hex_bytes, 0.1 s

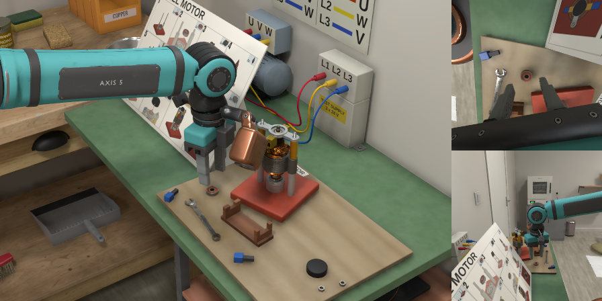R -27 787 1076, 3 100 -2, 54 0 84, 45. Camera 853, 0 56 83, 100 0 0

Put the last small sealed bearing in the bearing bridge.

8027FE80A800800800970
